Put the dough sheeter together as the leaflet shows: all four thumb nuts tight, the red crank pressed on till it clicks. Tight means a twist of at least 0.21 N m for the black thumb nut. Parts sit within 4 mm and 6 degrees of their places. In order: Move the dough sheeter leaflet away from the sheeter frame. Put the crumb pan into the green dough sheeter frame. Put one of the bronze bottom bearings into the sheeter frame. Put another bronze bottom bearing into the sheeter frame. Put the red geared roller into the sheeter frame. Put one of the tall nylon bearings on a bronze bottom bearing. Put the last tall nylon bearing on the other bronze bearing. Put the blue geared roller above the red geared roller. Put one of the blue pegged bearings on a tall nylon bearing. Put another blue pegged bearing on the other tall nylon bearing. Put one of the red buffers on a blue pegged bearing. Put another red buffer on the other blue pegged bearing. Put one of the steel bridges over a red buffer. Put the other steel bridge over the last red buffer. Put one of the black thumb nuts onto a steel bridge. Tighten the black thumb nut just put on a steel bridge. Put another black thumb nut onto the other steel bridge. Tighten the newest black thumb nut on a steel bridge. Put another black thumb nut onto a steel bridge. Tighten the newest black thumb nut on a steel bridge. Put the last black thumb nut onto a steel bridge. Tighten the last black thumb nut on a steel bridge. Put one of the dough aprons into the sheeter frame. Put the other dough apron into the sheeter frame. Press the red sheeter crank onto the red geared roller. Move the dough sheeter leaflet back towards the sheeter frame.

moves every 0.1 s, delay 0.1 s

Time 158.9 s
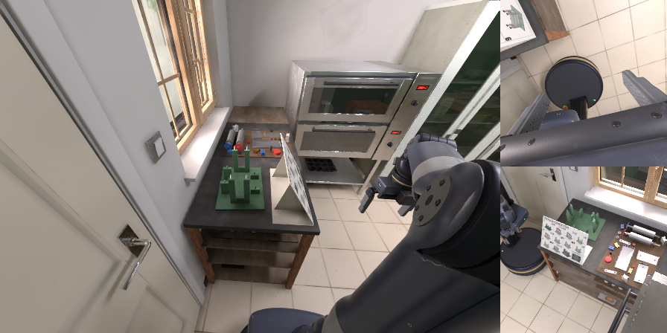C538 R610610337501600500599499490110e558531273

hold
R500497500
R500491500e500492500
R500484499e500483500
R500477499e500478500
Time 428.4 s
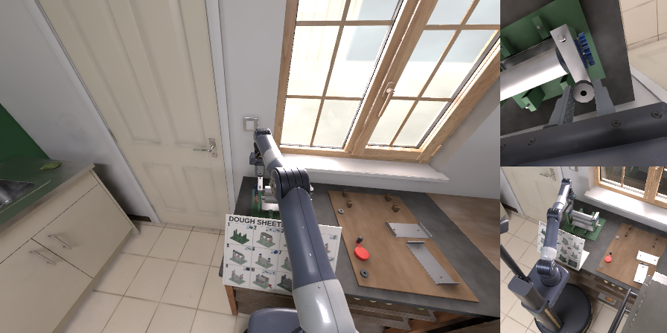C538 R518646422500600500401500516029e532581339

R501504499
R501504499
R501504499
R501504498
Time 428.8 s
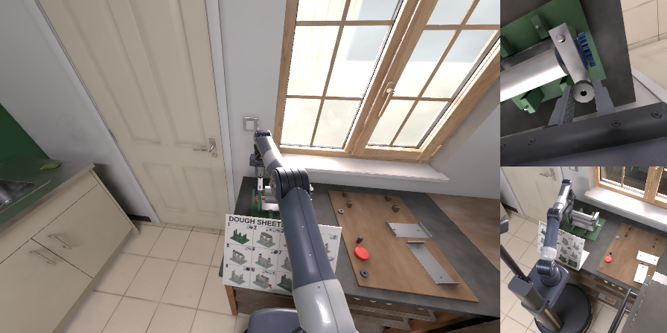C538 R518648422500600500401500516029e532582339

R501504498
R501504499
R501503499
R501499499
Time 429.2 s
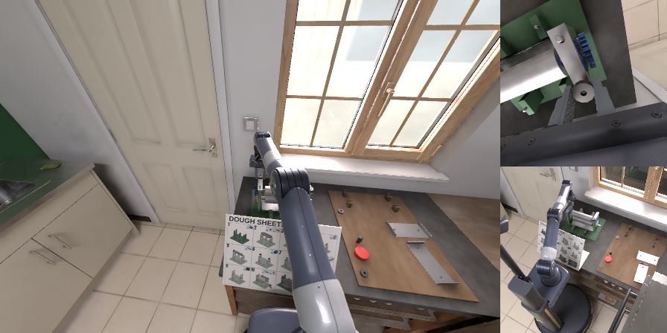C538 R518649422500600500401500516029e532582339

hold
hold
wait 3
R501499499500523500500
R501499499500546500500
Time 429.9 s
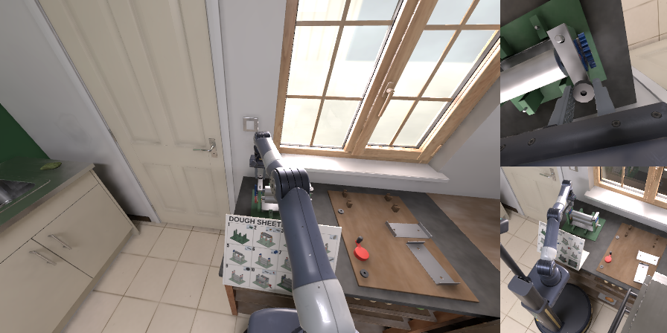C538 R518649422500600500404500529029e532582339

R501499499500554500500
R501499499500554500500
R501499499500554500500
R501499499499554500500
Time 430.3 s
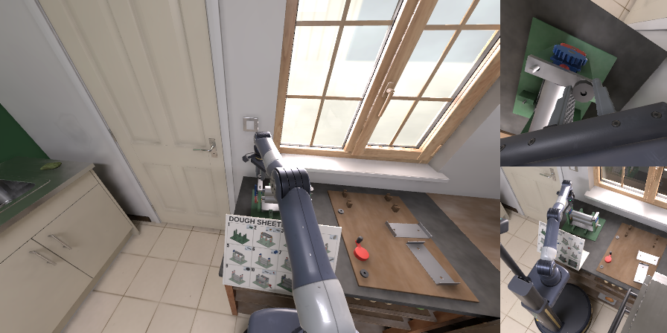C538 R518649422500600501456499590029e532581339

R501499499499555500500
R501499499499554499500
R501499499499554499500
R501499499499554500500
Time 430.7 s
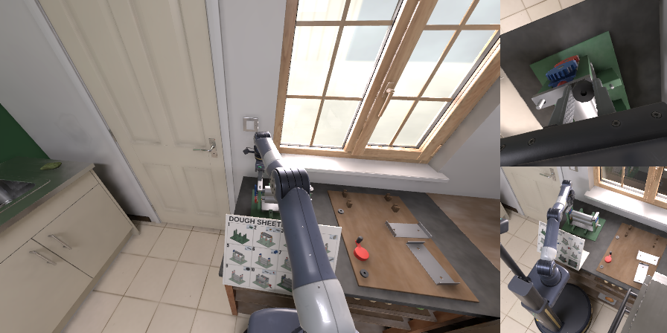C538 R518649422500600500535500594029e532582339

R501499499500555500500
R501499499500555500500
R501499499499554500500
R501499499499554500500
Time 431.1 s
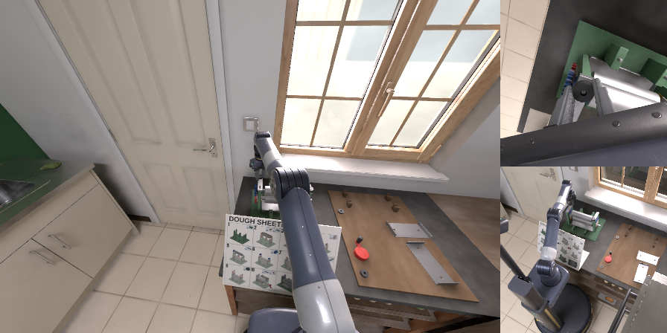C538 R518650422500600500593500538029e532582339

R501499499500554500500
R501499499500555500500
R501499499500554500500
R501499499500554499500
